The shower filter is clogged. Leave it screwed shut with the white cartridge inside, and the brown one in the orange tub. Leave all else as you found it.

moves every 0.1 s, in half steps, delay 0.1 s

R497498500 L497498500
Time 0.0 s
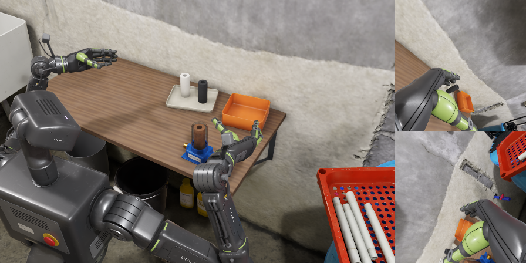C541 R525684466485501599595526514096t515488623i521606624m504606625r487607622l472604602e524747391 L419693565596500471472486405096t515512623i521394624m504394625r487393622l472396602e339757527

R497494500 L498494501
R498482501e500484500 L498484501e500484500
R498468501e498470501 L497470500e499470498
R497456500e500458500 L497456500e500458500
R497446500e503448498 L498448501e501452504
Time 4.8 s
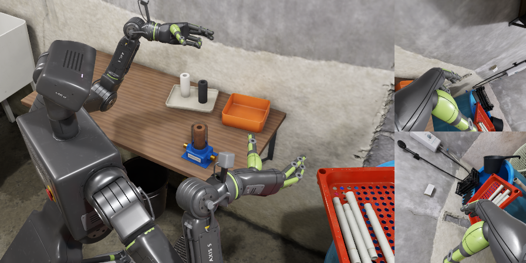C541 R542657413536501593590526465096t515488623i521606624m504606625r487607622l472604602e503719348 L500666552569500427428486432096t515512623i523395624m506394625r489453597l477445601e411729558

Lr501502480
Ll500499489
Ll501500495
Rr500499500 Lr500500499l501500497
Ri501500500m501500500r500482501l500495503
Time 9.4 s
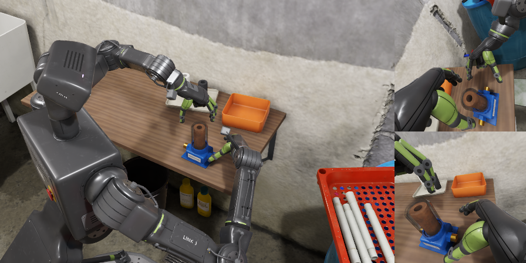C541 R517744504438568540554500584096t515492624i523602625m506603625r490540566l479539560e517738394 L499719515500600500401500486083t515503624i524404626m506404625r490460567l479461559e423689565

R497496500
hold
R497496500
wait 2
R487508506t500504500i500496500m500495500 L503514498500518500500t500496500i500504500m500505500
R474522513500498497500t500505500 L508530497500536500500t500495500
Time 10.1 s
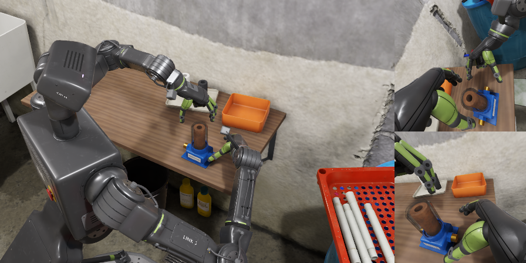C541 R516744504438568540554500584095t515492624i523602626m506602625r490540566l479539560e517738394 L500719515500600500401500487083t515502624i524404626m506404625r490460567l479461559e423689565

R464534519i501496500m500495500 L504538499500540500500i500504500m500505500
R462536523i501496500m500495500 L501538502499540498500t500496500i500504500m500505500
R465532520i500496500m500495500 L499536498499538498500t500496500i500504500m500505500
R470526516i500496500m500495500 L499530498500532500500t500496500i500504500m500505500
R476520514t500494499i500497500m500495500 L499516498500518500500t500496500i500504500m500505500
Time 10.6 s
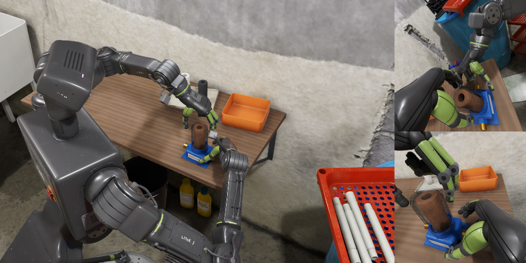C541 R507753509439569539554500584081t515498625i524594626m506594625r490540566l479539560e513743397 L501729515500600500403500524068t515495625i524411626m506413625r490460567l479461559e419697566

R480518511i500496500m500495500 Lt500496500i500504500m500505500
R488512504m500495500 L497498500t500496500i500505500m500505500
Rt500499500i500497500m500495500 Lt500496500i500505500m500505500
R497498500i500496500m500501500 Lt500496500i500505500m500505500
Lt500496500i500505500m500505500
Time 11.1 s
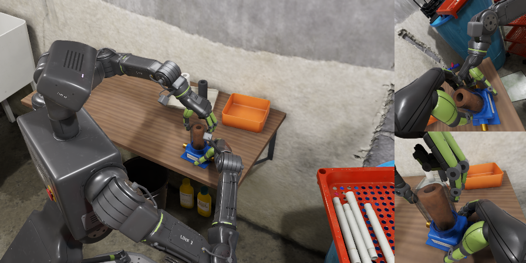C541 R504756511439568539554499584081t515492624i524589626m506587625r490540566l479539560e511745398 L501731515500600500404500528056t515490625i524418626m506420625r490460567l479461559e418698566

Ri500496500 Lt499501500i500505500m501500500
Ri500496500 Lt499499500i500501500m500501500
Rt500504501i500499500m500498500 Lt500482498i499507499m500508498r500500498l500500499
Rt500519503i499493500m500491499r500500498l500500498 Lt502464493i498515497m499516495r500500497l500500497
Rt501535503i499485499m500483498r500500497 Lt504454486i498521495m499521492r500500497l501500497
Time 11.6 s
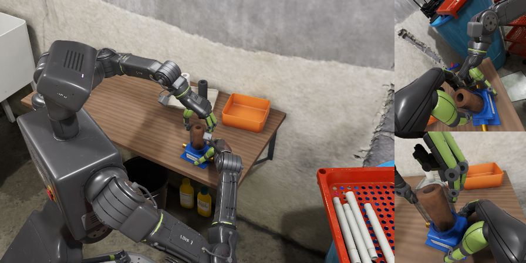C541 R504756511439568539554500584078t515494625i524586626m506588625r490540566l479539559e511745398 L501731515500600500404500528052t515489624i524422625m506422625r490460566l479461559e418698566

Rt502545498i499479497m500480496r500500497l501500497 Lt504456487r500500497
Ri499478497m500481496r500500497 Lt504455486i498523495m500523493r500500497l501499498
Rt502538495i498475496m499478495r500500497l501501498 Lr500500497l500500498
Rr500500497l501501498 Lr500500497l500500498
Rt503536495m499478494r500500497l500500498 Lt502455486r500500497l500500498
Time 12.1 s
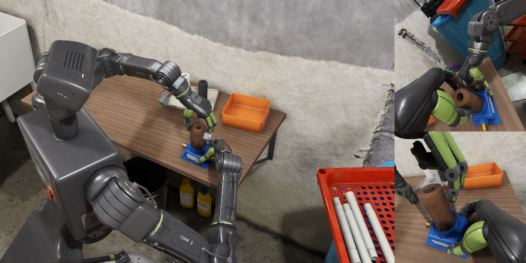C541 R504756511439568540554499584063t515506626i524585626m506584625r490540561l479540556e511745398 L501731515500600500404500528050t517487625i524422625m506423625r490460561l479460555e418698566

Rl500500498 L499496498
Rt503537496m500479495r500501497l500500498 L498496497m500523492r500499497l500499498
hold
Rm500480495l500501498
Lr499499499l500499499
Rr500501499
L499496498500496500500
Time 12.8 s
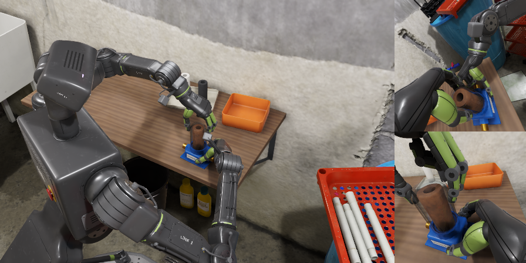C541 R504756511439569540554499584063t515505626i524583626m506583625r490541557l478541552e511745398 L501731515500600500404500528050t516487625i524422625m506423625r490459557l478459552e418698566

R499502498 L497496500500486500500r500498499
Rr499501499l500501499 L497496500500474500500
R499502498 L497496500502464499500
L498496501502448499500
L498496504500430500500t510456486m498525492
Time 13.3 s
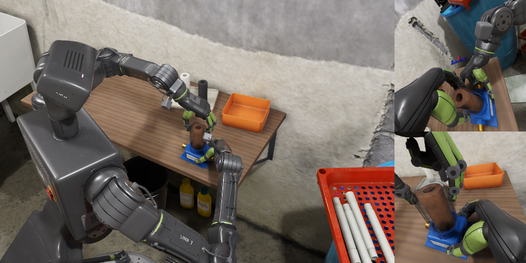C541 R504757511438568539553499585063t515505626i524583626m507583625r490542556l478542551e511745398 L500731514500600500400500506049t508487624i525423625m508421625r490457556l478459551e419697566

L498496504500424500500t514456486
L498496504503430500500
L497496502503450500500t513455485
R500502497
L497496500500494500500
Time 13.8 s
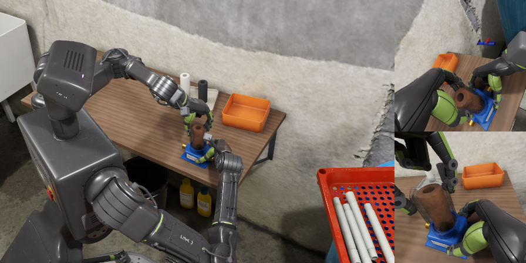C541 R504757511438568539553499585063t515505626i524583626m507583625r490542556l478542551e511745399 L500731515500600500412500453050t518488625i524423626m506423626r490457556l478459551e429695562

hold
Lt502455485i497524494m499522492
L499496498500490500500
L499496498500472500500
L497496500500444500500e541476475
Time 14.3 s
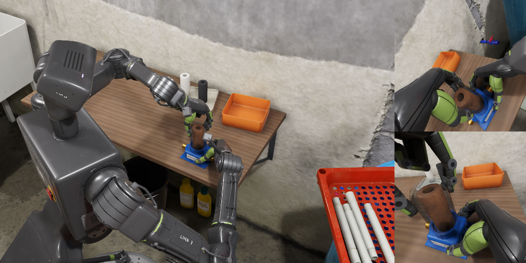C541 R504757511439568540553499584063t515505626i524583626m507583625r490542556l478542551e511745398 L500731515500600500414500450050t519487625i524422626m505423625r490457556l478459551e430695561

Re497498500 L496496498500416500500e562438459
L496496498501398502500t501455485m501522492e568410444
L496496498503392500500e565408433
L496496498503392500500e555416428
L496496501500392500500e544422427
